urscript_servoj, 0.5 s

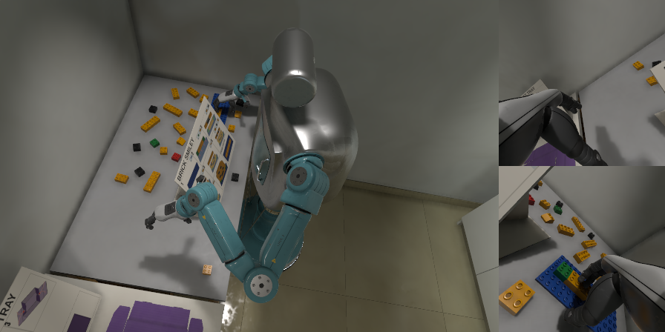R joints -45 15 33 130 32 -49 3, 222 -430 43, 1 -1 -100, 96 -27 1, 54, tips 15 13 125, 22 82 126, 4 82 127. L joints 50 52 -42 130 41 -93 55, 464 233 243, -1 0 -100, -100 0 1, 96, tips 15 12 123, 21 -106 124, 4 -106 125. Torso joints 314. Base. Camera 368 666 1232, -16 -53 -83, -99 12 11
servoj([-0.7939, 0.2635, 0.5711, 2.2691, 0.5601, -0.8492, 0.0543]) # right
rq_move(111) # right
set_thumb([0.015, 0.013, 0.125]) # right
set_index([0.022, 0.082, 0.126]) # right
set_middle([0.004, 0.082, 0.127]) # right
servoj([0.8707, 0.9113, -0.7366, 2.2644, 0.7158, -1.6162, 0.9668]) # left
rq_move(0) # left
set_thumb([0.015, 0.012, 0.123]) # left
set_index([0.021, -0.106, 0.124]) # left
set_middle([0.004, -0.106, 0.125]) # left
set_torso([0.314])
set_base([0.000, 0.000, 0.0000])

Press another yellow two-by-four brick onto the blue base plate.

servoj([-0.7221, 0.4851, 0.5572, 2.2185, 0.7340, -0.8517, -0.0353]) # right
rq_move(115) # right
set_index([0.021, 0.081, 0.126]) # right
set_middle([0.004, 0.081, 0.126]) # right
servoj([0.8711, 0.9109, -0.7367, 2.2635, 0.7162, -1.6161, 0.9663]) # left
